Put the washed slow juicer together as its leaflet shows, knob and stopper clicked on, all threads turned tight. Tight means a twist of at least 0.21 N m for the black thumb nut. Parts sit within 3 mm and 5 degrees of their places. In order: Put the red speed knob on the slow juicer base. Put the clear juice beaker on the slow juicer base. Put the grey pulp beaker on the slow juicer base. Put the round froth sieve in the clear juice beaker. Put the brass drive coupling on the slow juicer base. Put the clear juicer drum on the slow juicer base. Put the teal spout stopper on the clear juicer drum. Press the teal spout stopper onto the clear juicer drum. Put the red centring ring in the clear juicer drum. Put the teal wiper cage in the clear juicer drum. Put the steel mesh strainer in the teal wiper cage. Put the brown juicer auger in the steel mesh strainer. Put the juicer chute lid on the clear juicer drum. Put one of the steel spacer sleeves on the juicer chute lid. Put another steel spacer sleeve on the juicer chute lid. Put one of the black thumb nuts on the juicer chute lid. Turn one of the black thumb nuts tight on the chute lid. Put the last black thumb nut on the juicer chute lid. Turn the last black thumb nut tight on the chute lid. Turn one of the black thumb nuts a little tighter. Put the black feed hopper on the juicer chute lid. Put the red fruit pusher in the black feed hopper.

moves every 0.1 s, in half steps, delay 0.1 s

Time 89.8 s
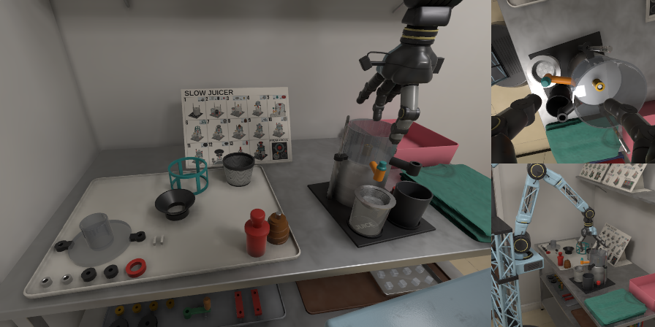C531 R590559394501600507512493599093t500441676i530624657m500557678r470623659e587412302

R501536504502506499500
R498516501
R499504498
R500500500
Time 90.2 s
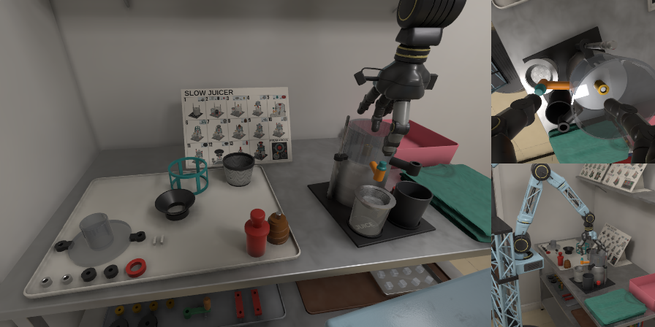C531 R590566395501600507518492598093t500441676i530624657m500557678r470623659e587414308

hold
hold
R500512500
R500524500
R500530500
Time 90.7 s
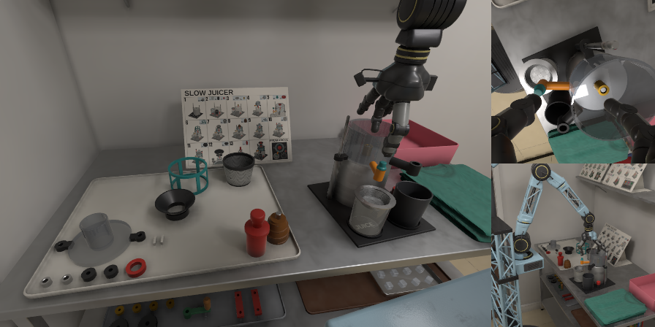C531 R590567395501600508517492598093t500441676i530624657m500557678r470623659e587414309

R500526500
R499522498r500502498
R499524498r500501499
R501528502r500498501
